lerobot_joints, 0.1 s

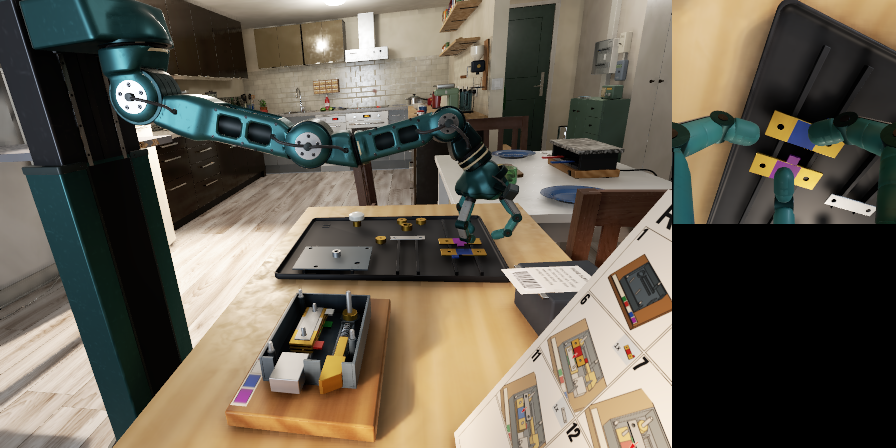R joints -14 65 37 -9 -63 -166, 721 138 847, 0 0 -100, -100 -2 0, 46, tips 0 -32 137, 27 16 137, -27 16 137. Torso joints 537. Base. Camera 698 -647 1154, -32 89 -33, 95 32 -7
{"j1.pos": -13.6, "j2.pos": 65.0, "j3.pos": 36.6, "j4.pos": -9.0, "j5.pos": -62.8, "j6.pos": -166.4, "grip.pos": 31, "thumb_x.pos": 0.0, "thumb_y.pos": -31.6, "thumb_z.pos": 136.7, "index_x.pos": 27.2, "index_y.pos": 15.7, "index_z.pos": 136.6, "middle_x.pos": -27.2, "middle_y.pos": 15.7, "middle_z.pos": 136.6, "t1.pos": 537.5, "forward.pos": 0.0, "left.pos": 0.0, "turn_left.pos": 0.0}

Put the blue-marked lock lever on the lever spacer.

{"j1.pos": -13.6, "j2.pos": 64.9, "j3.pos": 35.8, "j4.pos": -9.3, "j5.pos": -62.0, "j6.pos": -165.8, "grip.pos": 32, "thumb_x.pos": 0.0, "thumb_y.pos": -31.6, "thumb_z.pos": 136.6, "index_x.pos": 26.8, "index_y.pos": 15.7, "index_z.pos": 136.5, "middle_x.pos": -27.2, "middle_y.pos": 15.6, "middle_z.pos": 136.9, "t1.pos": 537.4, "forward.pos": 0.0, "left.pos": 0.0, "turn_left.pos": 0.0}
